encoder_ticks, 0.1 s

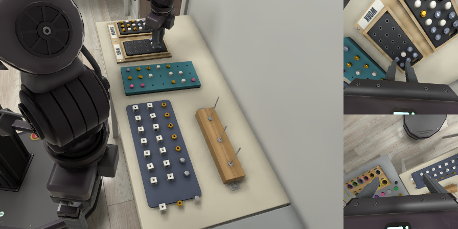R joints -20 126 25 119 -73 29 138, 405 -325 258, 0 0 -100, 0 100 0, 110. L joints 98 56 -118 102 -67 0 111, 457 292 52, 0 0 -100, 41 91 0, 21. Torso joints 731. Base. Camera 496 -490 693, 4 60 -80, 99 8 12
1824,3479,2330,3406,1220,2379,3617,110,3159,2684,701,3203,1281,2047,3306,21,731,0,0,2048

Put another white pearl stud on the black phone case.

1824,3476,2329,3409,1221,2376,3618,110,3148,2586,709,3136,1288,2075,3334,21,733,0,0,2048
